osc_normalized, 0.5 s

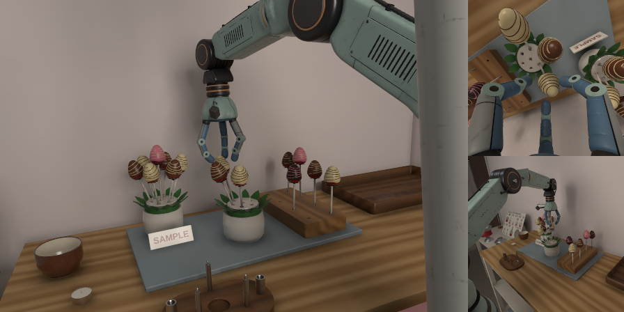R 598 158 220, -6 -1 -100, 83 56 -6, 50, tips 0 -34 147, 28 17 147, -28 16 146. Base. Camera -235 445 415, 91 -35 -22, -37 -93 -5

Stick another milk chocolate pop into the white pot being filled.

[-0.052, -0.443, 0.119, -0.009, -0.033, -0.486, 0.27, 0.000, 0.000, 0.000, 0.000, 0.000, 0.000, 0.000, 0.000, 0.000, 0.000, 0.000, 0.000]
